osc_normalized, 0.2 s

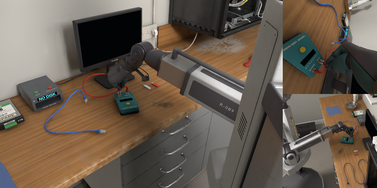R 418 569 76, 56 4 -83, -32 93 -17, 0, tips 16 42 124, 23 50 120, 6 53 126, -8 30 73, -18 31 66. Camera -504 400 636, 84 7 -54, 8 -100 0

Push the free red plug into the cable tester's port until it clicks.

[-0.001, 0.002, -0.018, 0.000, 0.000, 0.000, 1.00, 0.000, 0.000, 0.000, 0.000, 0.000, 0.000, 0.000, 0.000, 0.000, 0.000, 0.000, 0.000, 0.000, 0.000, 0.000]
